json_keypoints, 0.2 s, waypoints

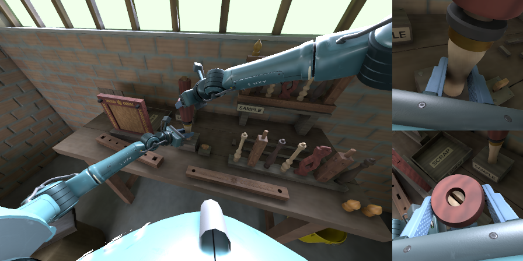R 591 96 257, 56 53 -64, 68 -73 -1, 71. L 594 91 85, 69 -64 -33, -68 -73 1, 29. Base. Camera 111 8 538, 74 7 -67, 9 -100 0
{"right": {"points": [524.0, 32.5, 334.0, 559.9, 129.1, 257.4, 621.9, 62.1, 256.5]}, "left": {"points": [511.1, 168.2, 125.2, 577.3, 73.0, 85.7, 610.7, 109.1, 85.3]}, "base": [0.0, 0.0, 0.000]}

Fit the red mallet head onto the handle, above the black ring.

{"right": {"points": [515.1, 45.8, 318.4, 568.6, 129.1, 239.3, 612.2, 59.9, 238.2]}, "left": {"points": [511.8, 167.5, 125.8, 588.2, 83.6, 85.5, 601.9, 98.6, 85.5]}, "base": [0.7, -0.5, 0.000]}
